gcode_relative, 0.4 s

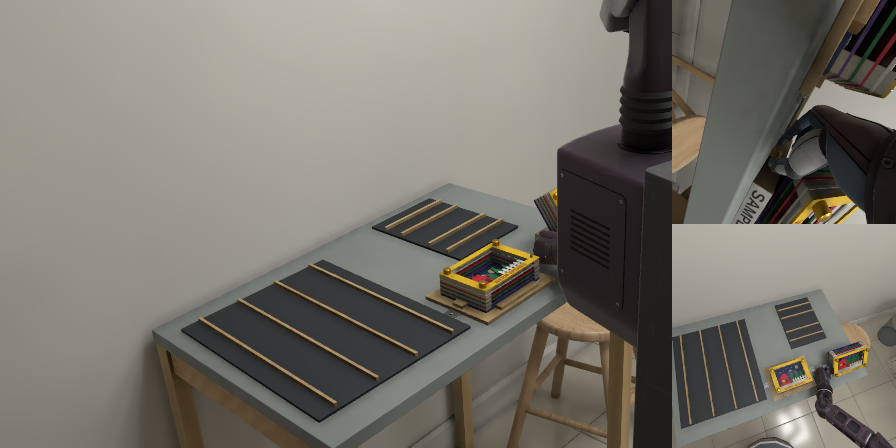R 590 -302 11, 55 -75 -37, 79 61 -8, 10, tips 13 24 105, 13 56 106, 5 36 63, -8 34 56, -18 33 50. Base. Camera -648 676 834, 84 -34 -42, -42 -90 -11

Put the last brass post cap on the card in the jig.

G91 G1 X0.4 Y-0.3 Z-0.1 A0.0 B-0.1 C-1.1 S10.4
